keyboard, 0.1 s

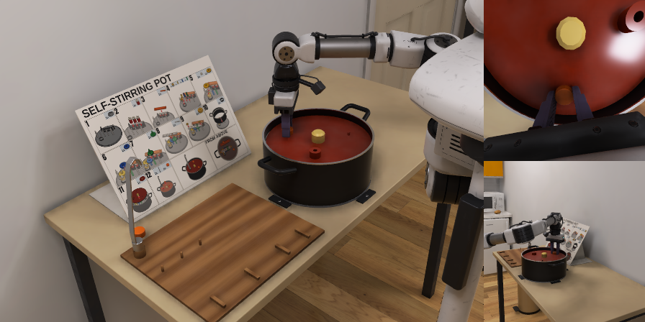R 78 714 1245, 0 100 0, -22 0 -98, 29. Base. Camera 835, -3 54 84, 100 6 0

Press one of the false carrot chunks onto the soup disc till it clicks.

> r5 x9
